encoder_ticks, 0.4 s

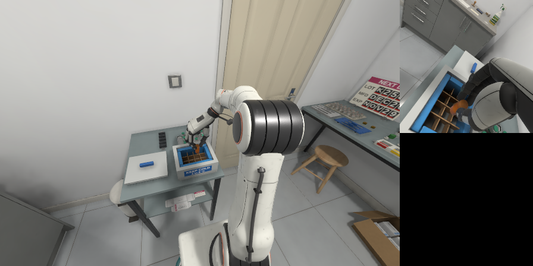R joints 15 14 100 9 96 -146, 535 10 166, -1 4 -100, 0 100 4, 14, tips 21 48 177, 34 83 178, 8 83 178, -15 61 79, -31 59 72. Torso joints 494. Base. Camera 23 134 710, 73 -20 -65, -26 -97 0
2218,2212,3188,2150,3145,388,14,21,48,177,34,83,178,8,83,178,-15,61,79,-31,59,72,494,0,0,2048

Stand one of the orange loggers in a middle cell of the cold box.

2211,2223,3178,2140,3147,395,0,22,57,174,33,78,176,8,80,176,-15,62,79,-31,59,72,494,0,0,2048
